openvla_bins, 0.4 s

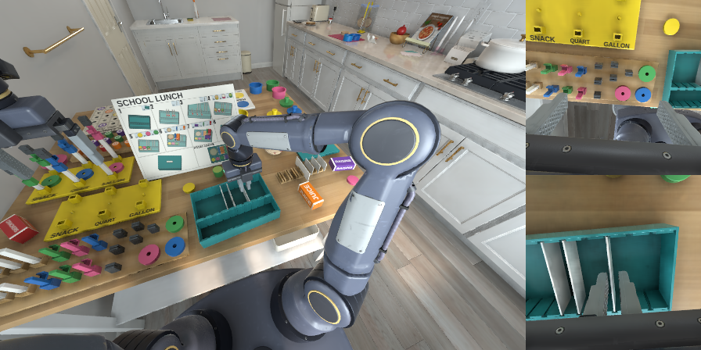R -62 40 604, 0 66 75, 91 -30 27, 13. L -396 -20 344, 0 66 75, 95 -24 21, 110. Base. Head -19 49. Camera 543, 0 -66 -75

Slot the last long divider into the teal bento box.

174 99 132 128 130 130 46 128 128 128 128 128 128 255 128 128 128 128 128
